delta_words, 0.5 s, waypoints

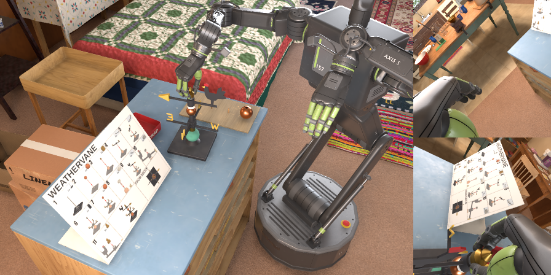R -64 803 1075, 0 100 -2, -76 -1 -65, 16, tips 16 32 124, 24 62 126, 6 64 125, -10 41 57, -21 41 52. L 298 669 777, 0 100 0, 59 0 81, 96, tips 15 12 123, 21 -106 124, 4 -106 125, -13 -107 122, -28 -104 102. Base. Camera 1059, -1 69 72, 100 1 0

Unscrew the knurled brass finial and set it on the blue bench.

R up 2 ccw 9 close 15t501526490i497484494m500487494r499501499l500500500 L right 0 B500500500
